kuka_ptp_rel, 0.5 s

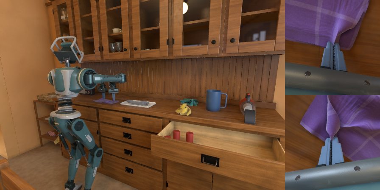R joints 86 27 -97 88 -93 81 -166, 491 -97 210, 0 0 -100, -74 67 0, 2. L joints 102 17 -122 82 107 -64 54, 510 79 208, 0 -1 -100, 7 100 -1, 2. Torso joints 438. Base. Camera -851 -1266 599, 85 50 -20, 50 -87 -3

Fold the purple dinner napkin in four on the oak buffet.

R: PTP_REL {A1 -0.31, A2 -0.52, A3 -0.06, A4 -1.28, A5 -0.09, A6 -0.24, A7 -0.74}
R: GRIP(3.1)
L: PTP_REL {A1 -0.48, A2 -0.28, A3 0.12, A4 -1.08, A5 0.05, A6 -0.12, A7 -0.67}
L: GRIP(3.0)
